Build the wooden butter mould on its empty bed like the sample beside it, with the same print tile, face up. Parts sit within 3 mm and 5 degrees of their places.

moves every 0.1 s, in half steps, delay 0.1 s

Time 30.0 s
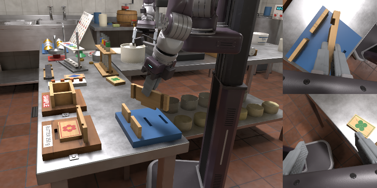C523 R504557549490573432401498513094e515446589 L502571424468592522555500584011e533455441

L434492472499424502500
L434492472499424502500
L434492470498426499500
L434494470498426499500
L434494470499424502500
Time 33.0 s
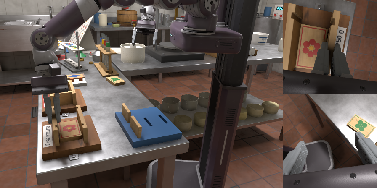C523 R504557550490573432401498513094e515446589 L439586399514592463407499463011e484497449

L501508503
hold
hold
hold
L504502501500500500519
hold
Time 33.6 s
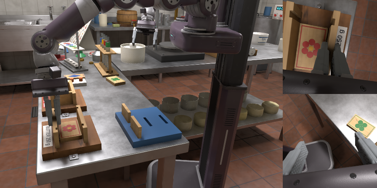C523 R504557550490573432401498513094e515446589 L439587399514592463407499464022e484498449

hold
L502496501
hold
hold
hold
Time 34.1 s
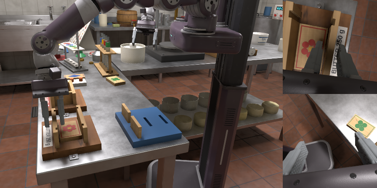C523 R504557550490573432401498513094e515446589 L439587399514592463407499464030e484498449

L501484503
L503466503
L515446510
L531438519
L556448533
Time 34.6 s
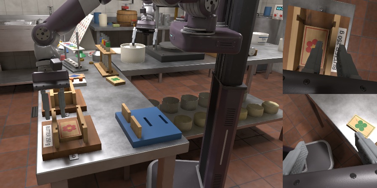C523 R503557549490573432401498513094e515446589 L442578401513592462407499464030e485486449

L581466546499500497500
L593482553
L595492554
L595496554
L593496553499498497500
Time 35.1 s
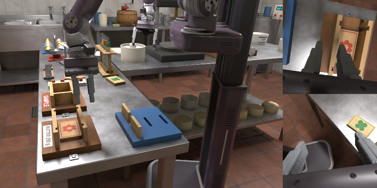C523 R504557550490573432401498513094e515446589 L464574413513591462407499464030e492465454

L595498554
L593500553
L585504551501500498500
L575508544
L554514532
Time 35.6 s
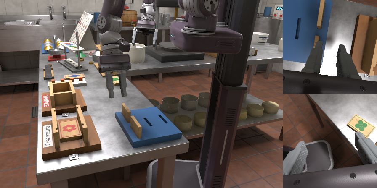C523 R504557550490573432401498513094e515446589 L487575427514591461407499464030e499457459

L533518519
L516512508
hold
hold
L504498501498500499500
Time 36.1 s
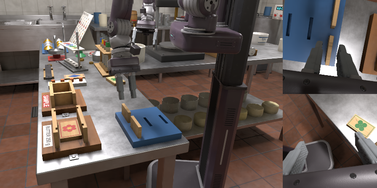C523 R503557550490573432401498513094e515446589 L490578428515591461407500464030e499458459

hold
hold
L497512501502500501500
L496526500504500501500
L496542500
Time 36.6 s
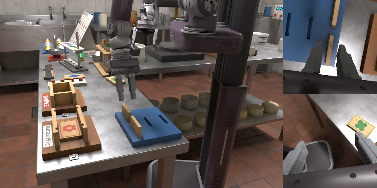C523 R504557550490573432401498513094e515446589 L489580428515591462407500464030e498461459

L497548501501500503500
L501542503
L502528501
L502514501
L502506501
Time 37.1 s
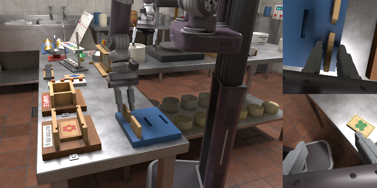C523 R504557550490573432401498513094e515446589 L488590428514591462407499464030e495469457

hold
L502498501
hold
L502498501500500500470
hold
hold
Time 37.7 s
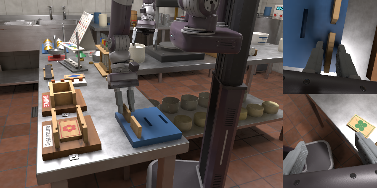C523 R504557550490573432401498513094e515446589 L488590428514592462407499464009e495470457

hold
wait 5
L502484501
L502466501
L496444494500508500500
L485432483500520500500
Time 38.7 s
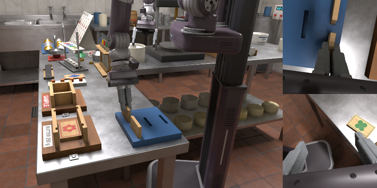C523 R504557550490573432401498513094e515446589 L488586428514592462407499464009e497464458

L468442466500540500500
L453462450500558500500
L446476440498566499500
L443480441497568501500
L443480443499568502500
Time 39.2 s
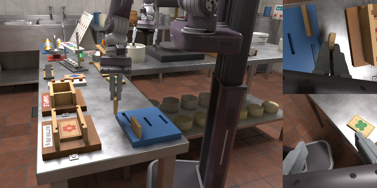C523 R503557550490573432401498513094e515446589 L476574415494591460401500515009e503457453

L443478443499568502500
L445480444499570502500
L447480449499566502500
L460484461499548502500
L473490476499530504500
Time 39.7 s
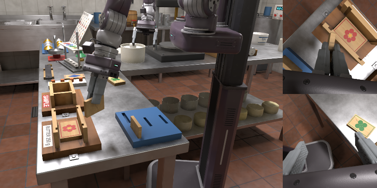C523 R504557550490573432401498513094e515446589 L463570402474591468423500563009e505457443

L480492486499522504500
L487492489499518502500
L488490487500518500500
L486492486503518499500
Re498500499 L484492485503518499500e501508486
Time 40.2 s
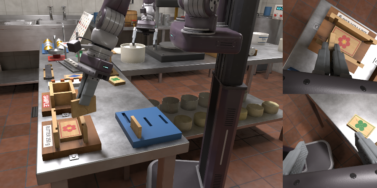C523 R504557550490573432401498513094e514446589 L459569398467590473436500577009e506458439

L475492475500528500500e506520485
L469496469498544499500
L469498469499542502500
L481516482499524502500
L491516495499510502500
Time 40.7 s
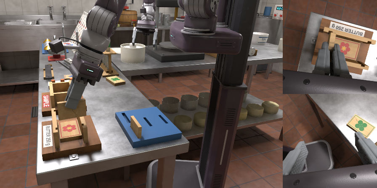C523 R504557550490573432401498513094e515446589 L452569391462591484461500592009e506465434

hold
hold
hold
L504498501
hold
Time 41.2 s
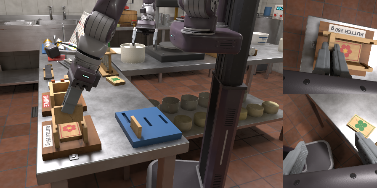C523 R504557550490573432401498513094e515446589 L451571391461591485463500593009e506466433

L502502501
L500508500499500497500
L499514502500500496500
L501516503
L501514503
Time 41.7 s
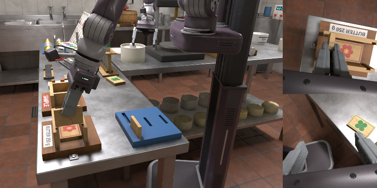C523 R504557550490573432401498513094e515446589 L451574391463591485463501593009e504469433

L502510501
L504506501
L504502501
hold
L501498503
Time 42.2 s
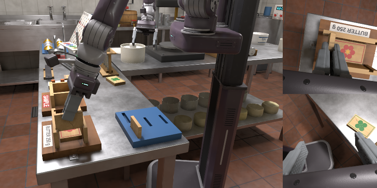C523 R504557550490573432401498513094e515446589 L451576391463591485463501593009e504470432

hold
L501502503
L502514501
L504528501
L503538503
L503542503
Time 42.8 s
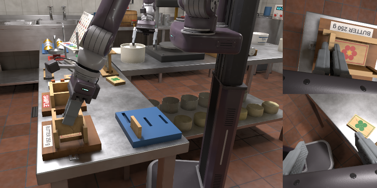C523 R504557550490573432401498513094e515446589 L451582391463592485463500593009e503475431

L502532501
L502518501
hold
L503500503
hold
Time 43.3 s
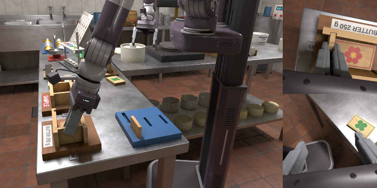C523 R504557550490573432401498513094e515446589 L451587391462591485463501593009e502479430

hold
L503500503500500500521
hold
hold
hold
hold
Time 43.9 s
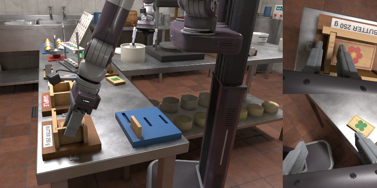C523 R504557550490573432401498513094e515446589 L451587391463591485463501593030e502479430

hold
L502480501
L506464502500496500500
L520450508500480500500
L542446514500462500500
L559458519500444500500
L572478524500430500500
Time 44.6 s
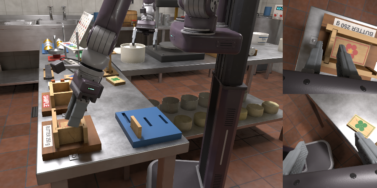C523 R504557549490573432401498513094e515446589 L456577392466591478446500584030e505466435

L582492528500426500500
L586496527498424499500
L585496529498424499500
L585496529499424497500
L585496529499426497500
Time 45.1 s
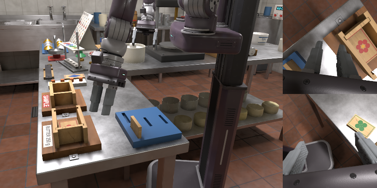C523 R504557550490573432401498513094e515446588 L476575398486591461406499533030e505458441

L583496530499426497500
L580500531499428497500
L573504528498436499500
L554512521498452499500
L535518514501470498500
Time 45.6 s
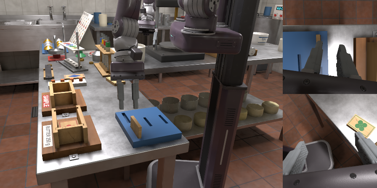C523 R504557550490573432401498513094e515446588 L495575405511591459404499473030e505457443

L517514507501486498500
hold
hold
hold
L501510503
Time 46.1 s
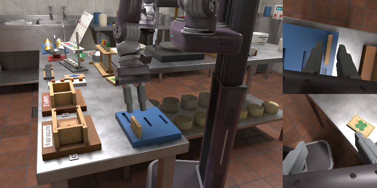C523 R504557550490573432401498513094e515446588 L498578406515591461407500464030e504459442

L501524503502500501500
L502540501
L502546501
L502540501
L501528503
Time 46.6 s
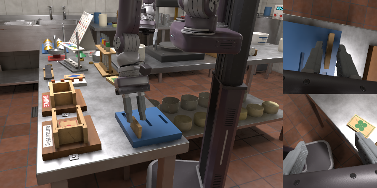C523 R504557549490573432401498513094e515446588 L497588406515591462407500464030e501467439

L501514503
L502504501
hold
L502498501
L501498503500500500470
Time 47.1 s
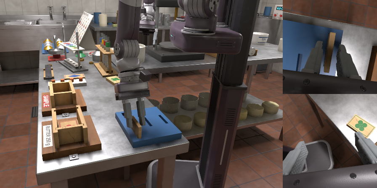C523 R504557550490573432401498513094e515446588 L497590406515591462407500464030e500470438

hold
hold
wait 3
L502482501
L501466503
L492444503500508500500
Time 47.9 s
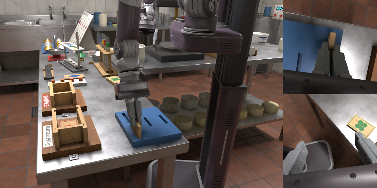C523 R504557549490573432401498513094e515446588 L497587406515591462407500464009e501467439

L479432505500520500500
L451442509500540500500
L428462513500556500500
L418474513499566502500
L415480514499568502500
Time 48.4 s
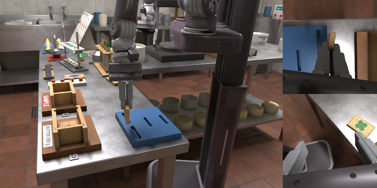C523 R504557550490573432401498513094e515446588 L485575408502591459400501496009e502457447

L414482516499570502500
L414480516501570503500
L416480517501570503500
L415480519501568503500
L415480519501568503500
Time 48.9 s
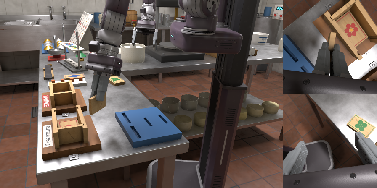C523 R504557550490573432401498513094e515446589 L463571412477591465417500555009e501456450

L415482519501568503500
L420486518499564502500
L431492516499556502500
L453506512501538503500
L476516506501520503500
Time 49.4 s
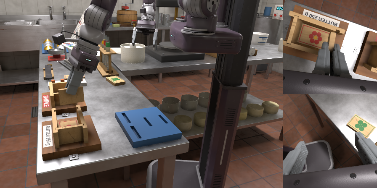C523 R504557550490573432401498513094e515446588 L443569417462591482458501591009e499460449

L490512503502508501500
L499504502500502500500
hold
hold
L502506501501500498500
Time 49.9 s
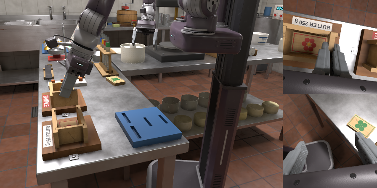C523 R504557550490573432401498513094e515446588 L441571417461591485463500593009e498462448

L502516501
L502518501
L502512501
L502508501
L502506501
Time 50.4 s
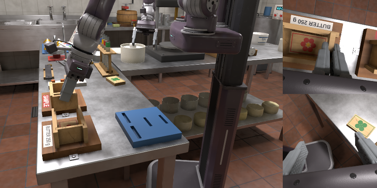C523 R504557550490573432401498513094e515446588 L441575417461591485464500593009e497465447

hold
hold
hold
L503514503
L503528503
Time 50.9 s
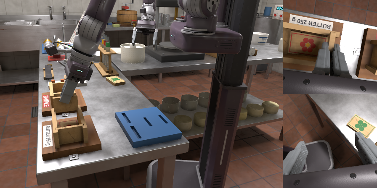C523 R504557550490573432401498513094e515446589 L441577417461591485464500593009e496467447

L501540503
L502542501
L502534501
L502520501500500500500
L503508503
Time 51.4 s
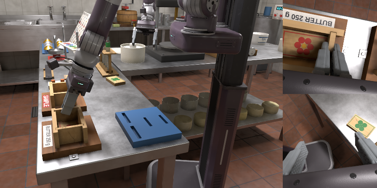C523 R504557550490573432401498513094e515446588 L441587417462591485463500593009e495476447

hold
hold
hold
L502500501500500500521
hold
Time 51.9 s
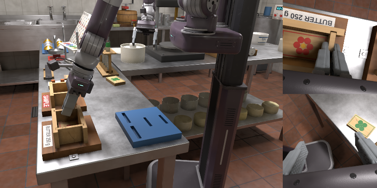C523 R504557550490573432401498513094e515446589 L441587417462591485463500593023e495476447

hold
hold
L503494503
L503484503
L502468501
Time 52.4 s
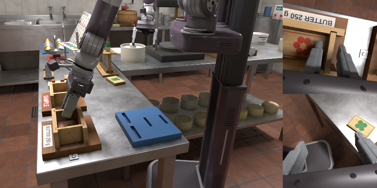C523 R504557550490573432401498513094e515446588 L441586417462591485463500593030e495475447

L502448501
L507430505
L516418515
L527414524500500500540
L533422530
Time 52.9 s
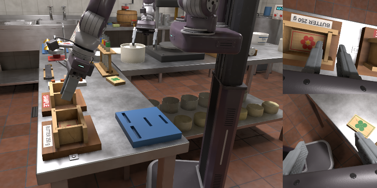C523 R504557549490573432401498513094e515446588 L443568419461591485464500593041e499458450

L537434532
L530452527
L521470517
L512486509
hold
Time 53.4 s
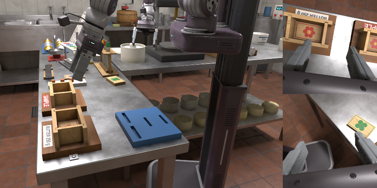C523 R504557550490573432401498513094e515446588 L449557424461591485463500593070e506448455

L504498501
hold
hold
hold
hold
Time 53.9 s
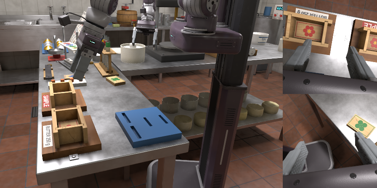C523 R504557550490573432401498513094e515446589 L449557424462591485463500593070e506448455

hold
hold
hold
hold
hold
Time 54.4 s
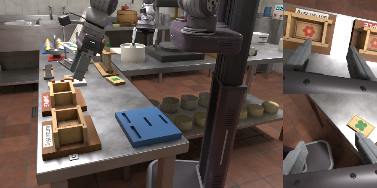C523 R504557550490573432401498513094e515446589 L449557424462591485463500593070e506448455

done
